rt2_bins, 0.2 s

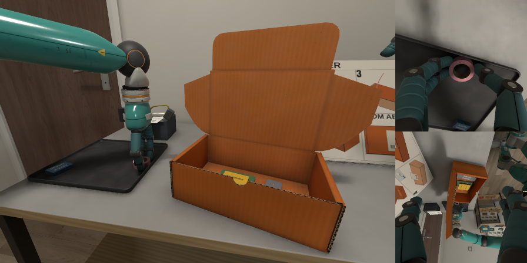R 505 -267 271, -1 50 -87, -100 -1 1, 126, tips 0 -75 146, 12 74 147, -12 74 147. L 553 219 21, 1 1 -100, -97 -24 -1, 35, tips 0 29 146, 12 -22 147, -12 -25 147. Base. Head 10 19. Camera 194 16 229, 93 16 -32, 17 -99 0

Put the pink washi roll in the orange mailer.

0 128 128 128 128 128 128 0 128 128 128 128 128 128 128 128 128 128 128 129 128 128 128 215 128 122 128 128 129 127 128 132 127 128 128 128 128 128
